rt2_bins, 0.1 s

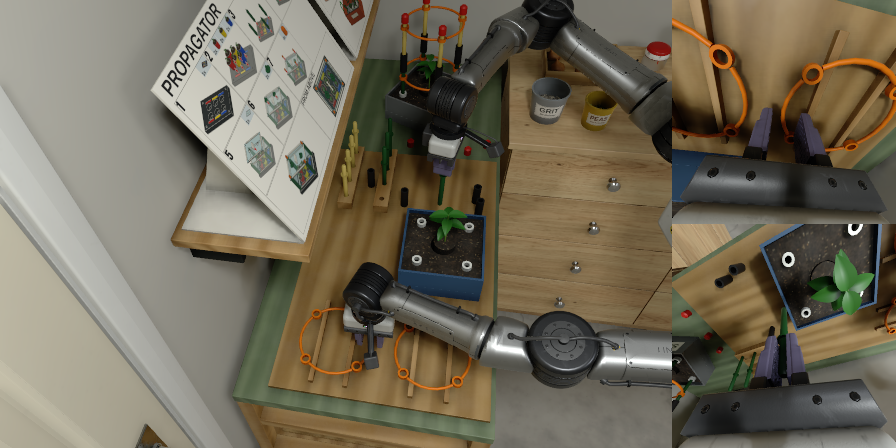R 500 -287 234, 1 0 -100, 46 89 0, 10. L 688 -1 62, 0 0 -100, 97 -26 0, 30. Base. Camera 726 545 1093, 1 -63 -77, -100 7 -7

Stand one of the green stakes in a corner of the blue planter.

0 117 143 130 128 128 123 254 128 128 128 128 128 128 174 128 128 128
